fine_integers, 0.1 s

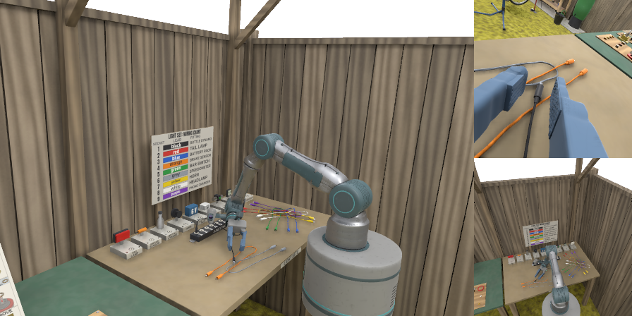R 477 92 891, -46 81 -36, 84 53 12, 34. Base. Camera -216 1317 1619, 48 -85 -23, -86 -50 5
47734,9197,89146,-9050,-18080,-7710,3382,0,0,0

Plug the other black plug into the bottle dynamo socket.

47705,9324,89032,-9051,-18070,-7706,1582,0,0,0
